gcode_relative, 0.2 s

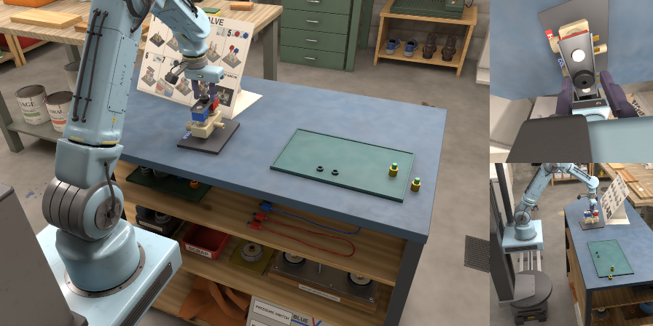R 562 46 135, -1 -1 -100, 2 -100 1, 40. Base. Camera -338 -541 675, 72 36 -59, 42 -90 -3

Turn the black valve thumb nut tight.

G91 G1 X-6.9 Y-1.8 Z-0.1 A0.1 B0.1 C23.8 S39.5
